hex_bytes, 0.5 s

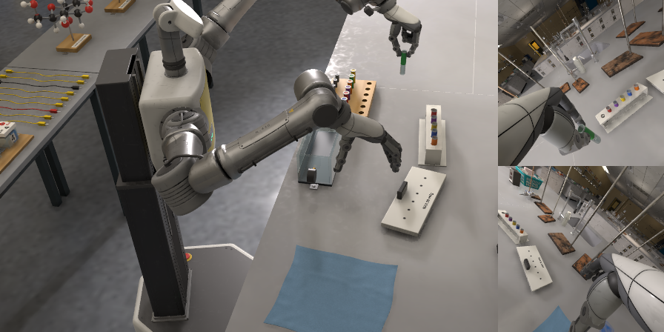R 177 881 1114, 0 100 0, 100 0 1, 104, tips 9 -10 133, 25 112 135, 7 113 135, -11 113 131. L 385 947 1722, -1 100 -1, -96 -1 29, 3, tips 16 -37 134, 17 -63 135, 7 -48 70, -11 -45 61. Base. Camera 1184, -6 61 79, 100 9 0

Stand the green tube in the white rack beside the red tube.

80080080080080080000080080080080080080080080080080080080097D37AA84800800800FFF8008008008008008008007F37F58007E87F8800800800
